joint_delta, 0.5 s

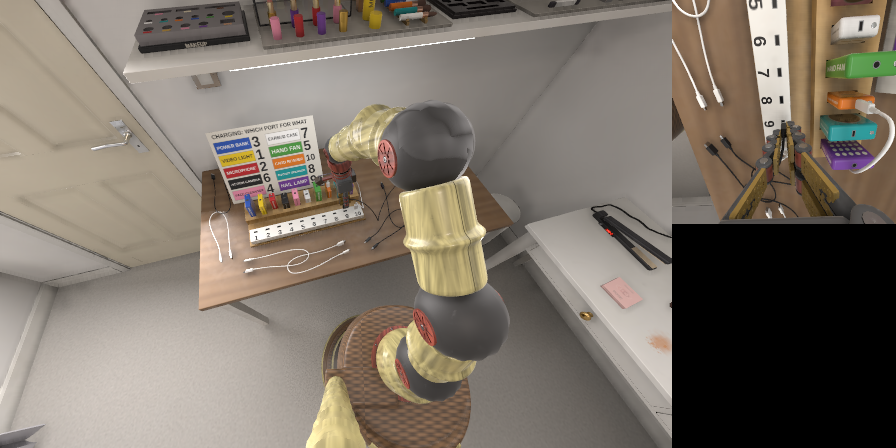R joints -19 17 26 92 -10 46 101, 578 158 93, 2 -12 -99, 97 26 -1, 7. Torso joints 133. Base. Camera 45 194 828, 51 0 -86, 1 -100 0

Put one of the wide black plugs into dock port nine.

R503507507501498485500493 B500500500
